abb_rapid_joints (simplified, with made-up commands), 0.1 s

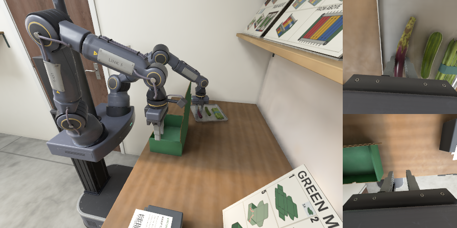R joints -28 20 -28 97 -12 66 8, 449 -224 1022, 0 0 -100, -1 -100 0, 30. L joints -12 59 -45 70 22 56 79, 582 313 839, 0 0 -100, 97 25 0, 23. Torso joints 500. Base. Camera 593 -679 1381, -18 85 -50, 98 21 0
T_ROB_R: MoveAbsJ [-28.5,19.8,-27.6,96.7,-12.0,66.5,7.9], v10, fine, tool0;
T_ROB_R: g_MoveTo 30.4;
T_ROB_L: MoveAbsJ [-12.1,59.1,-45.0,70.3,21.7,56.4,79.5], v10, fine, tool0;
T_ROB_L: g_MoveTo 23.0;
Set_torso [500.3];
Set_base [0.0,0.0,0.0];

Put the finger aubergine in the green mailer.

T_ROB_L: g_MoveTo 15.0;
